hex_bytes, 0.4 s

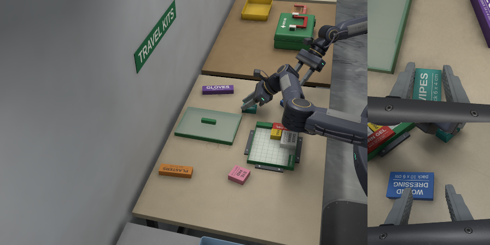R 408 1017 1486, -59 70 -39, -56 0 83, 46. L 189 1084 1428, -69 70 18, 25 0 97, 38. Base. Camera 1117, -4 63 77, 100 6 0

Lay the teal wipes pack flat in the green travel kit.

80080080080080080095F8787EE77D800800800AD4800800800
